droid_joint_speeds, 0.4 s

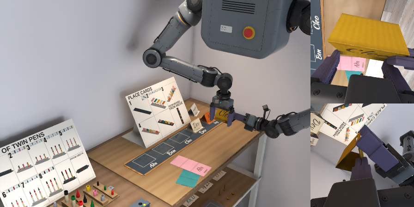R joints 10 34 -89 87 -1 36 -134, 134 73 246, 0 100 0, -80 0 60, 0. L joints -20 40 -60 125 2 -81 65, 94 119 218, 0 1 -100, 0 -100 -1, 89. Torso joints 786. Base. Camera -1274 -601 1004, 70 58 -42, 65 -76 1

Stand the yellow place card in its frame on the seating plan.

[0.03, -0.02, -0.10, -0.05, 0.11, 0.03, -0.34, 1.00, 0.00, 0.00, 0.00, 0.00, 0.00, 0.00, 0.00, 0.12, 0.000, 0.000, 0.000, 0.000]
